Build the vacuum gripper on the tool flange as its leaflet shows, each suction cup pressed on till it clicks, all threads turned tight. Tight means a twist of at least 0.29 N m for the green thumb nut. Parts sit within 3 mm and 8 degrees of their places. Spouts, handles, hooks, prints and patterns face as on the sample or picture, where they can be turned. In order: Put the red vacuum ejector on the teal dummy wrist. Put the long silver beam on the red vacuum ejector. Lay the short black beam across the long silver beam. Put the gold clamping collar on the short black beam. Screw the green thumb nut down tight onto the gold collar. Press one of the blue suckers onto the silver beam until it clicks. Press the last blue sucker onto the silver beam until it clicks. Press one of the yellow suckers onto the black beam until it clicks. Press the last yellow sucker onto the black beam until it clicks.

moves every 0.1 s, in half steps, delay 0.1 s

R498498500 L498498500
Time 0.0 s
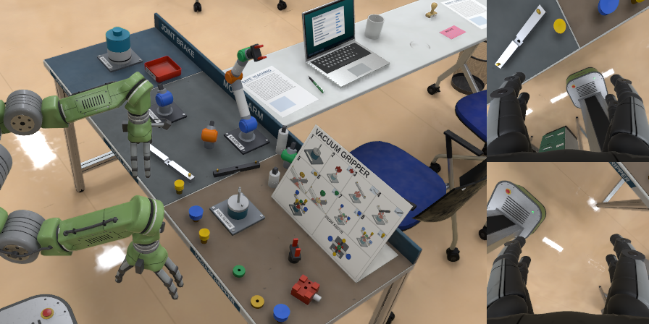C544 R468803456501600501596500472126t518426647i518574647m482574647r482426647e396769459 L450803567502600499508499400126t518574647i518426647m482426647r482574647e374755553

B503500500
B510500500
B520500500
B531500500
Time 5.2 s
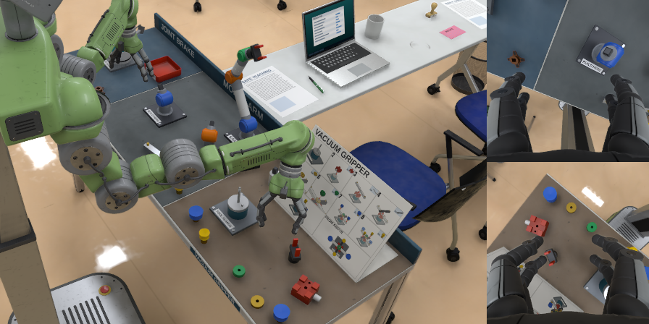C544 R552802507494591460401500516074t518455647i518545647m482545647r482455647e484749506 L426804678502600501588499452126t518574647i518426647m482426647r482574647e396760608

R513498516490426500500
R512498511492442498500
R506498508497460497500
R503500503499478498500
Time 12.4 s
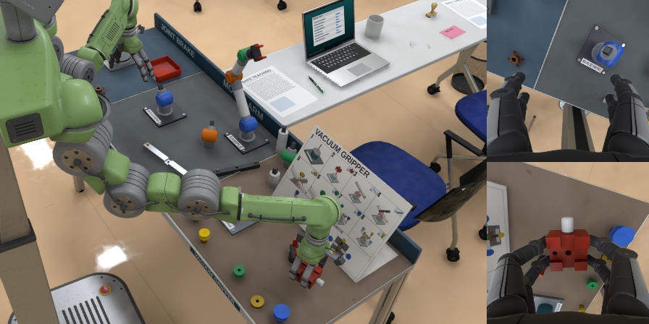C544 R573824485501600500437500422053t518466646i518535646m482535646r482467646e495754486 L426803678502600502588499452126t518574647i518426647m482426647r482574647e396760608

R446462575501556502500 L498500500
R443476579500560502500
R443484580500562502500
R443486580500562502500
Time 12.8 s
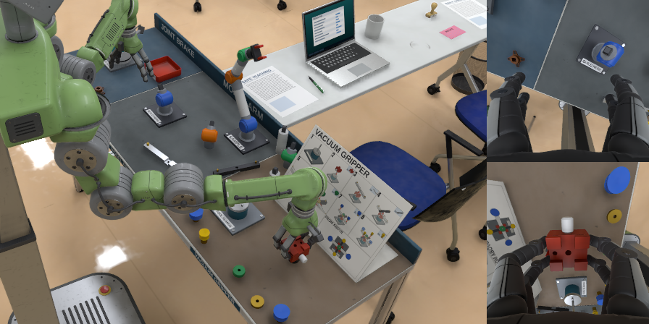C544 R562815500500600500412500452053t518466646i518535646m482535646r482467646e485757492 L426804678502600501588499452126t518574647i518426647m482426647r482574647e396760608

R443486580502562500500
R443486580502560500500
R443486580500560502500
R443486580500562502500
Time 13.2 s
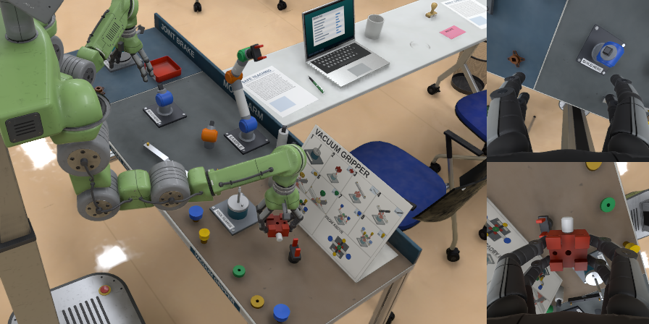C544 R550812517501600500400501495053t518466646i518535646m482535646r482467646e476761498 L426804678502600501588499452126t518574647i518426647m482426647r482574647e396760608

R443486580502562500500
R443486579502560500500
R443486579500560502500
R446486577500560502500
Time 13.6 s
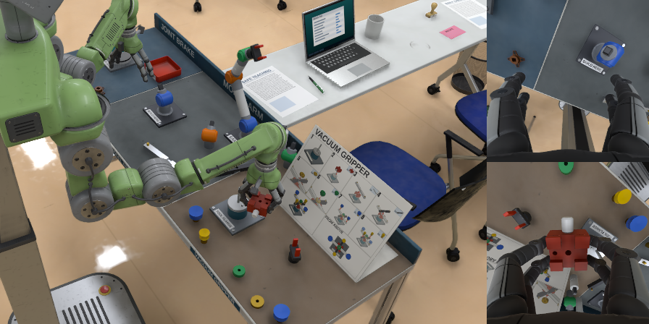C544 R538809534501600500408501540053t518466646i518535646m482535646r482467646e469765504 L426804678502600501588499452126t518574647i518426647m482426647r482574647e396760608

R446486577502560500500
R449488570502556500500
R463504548501538502500
R479518526501520502500e494508509
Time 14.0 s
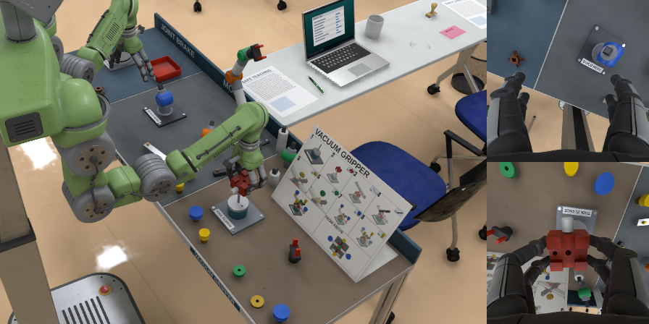C544 R527806551500600499434501575053t518466646i518535646m482535646r482467646e465767510 L426804678502600501588499452126t518574647i518426647m482426647r482574647e396760608

R492518508500508500500e495504503
Re498502501
R499498496502500500500
hold
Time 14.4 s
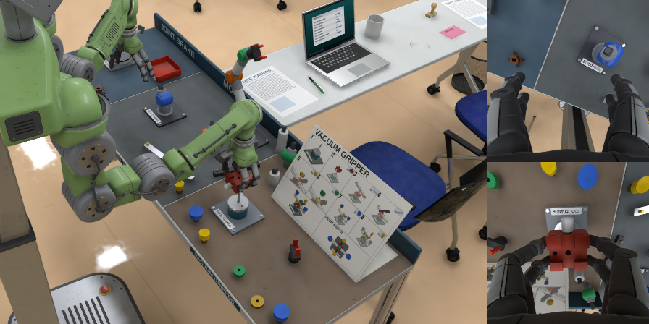C544 R524810554500600499441501581053t518466646i518535646m482535646r482467646e464768511 L426804678502600501588499452126t518574647i518426647m482426647r482574647e396760608

hold
hold
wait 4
R499498496
hold
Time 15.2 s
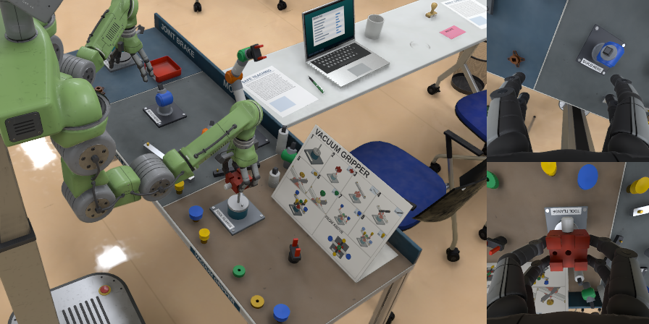C544 R524809554500600500441500581053t518466646i518535646m482535646r482467646e464768511 L426804678502600501588499452126t518574647i518426647m482426647r482574647e396760608

hold
R500498498
hold
R500500498
R503506497
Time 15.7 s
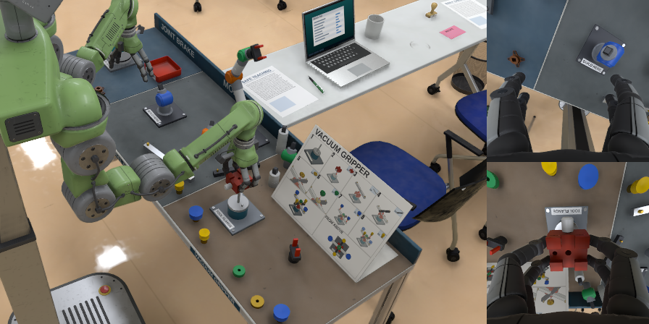C544 R525809554500600500441500581053t518466646i518535646m482535646r482467646e464768511 L426804678502600501588499452126t518574647i518426647m482426647r482574647e396760608

R506512493500502498500
R503514495
R501512496
R499510498
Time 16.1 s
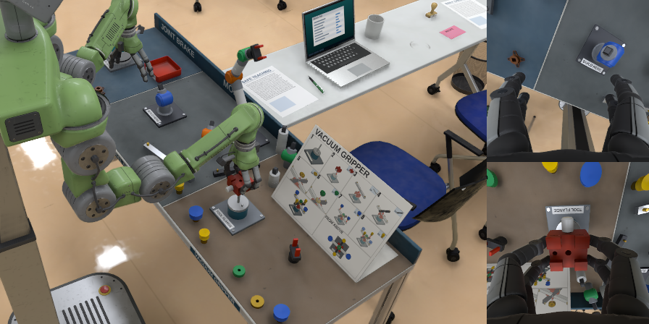C544 R526812554500600500442500581053t518466646i518535646m482535646r482467646e464770511 L426804678502600501588499452126t518574647i518426647m482426647r482574647e396760608

R499508498
hold
hold
hold
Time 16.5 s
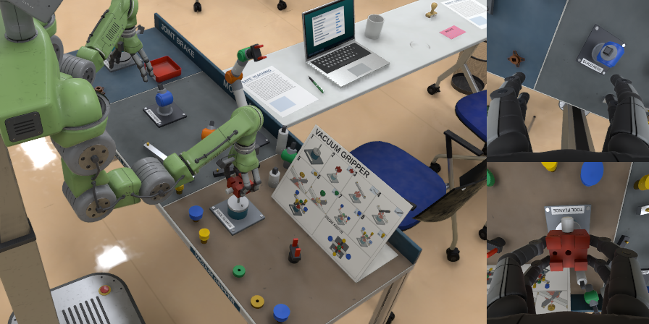C544 R526814554500600500442500581053t518466646i518535646m482535646r482467646e464771511 L426804678502600501588499452126t518574647i518426647m482426647r482574647e396760608

R499516498
R499534498
R499544498
R500546498
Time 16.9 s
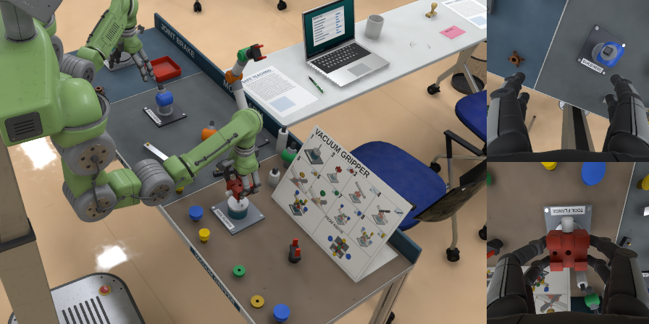C544 R526819554500600500442500581053t518466646i518535646m482535646r482467646e464774510 L426804678502600501588499452126t518574647i518426647m482426647r482574647e396760608

R500544498
R499534498
R499524498
R499518498
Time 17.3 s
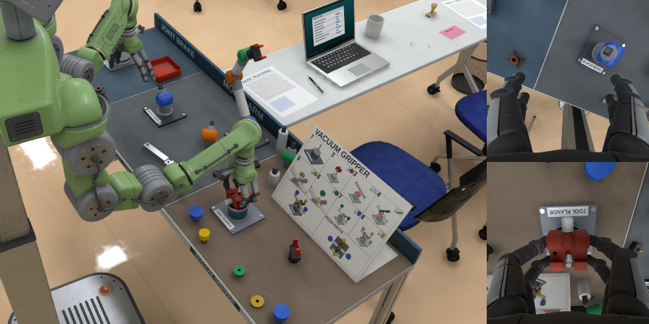C544 R526827554500600500442500581053t518466646i518535646m482535646r482467646e463778510 L426804678502600501588499452126t518574647i518426647m482426647r482574647e396760608

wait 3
Rt500514497i500479495m500479495r500520495
Rt500505499i500493499m500493499r500507499
R499498498t500499500i500501500m500501500r500499500
R499494498t500499500i500501500m500501500r500499500
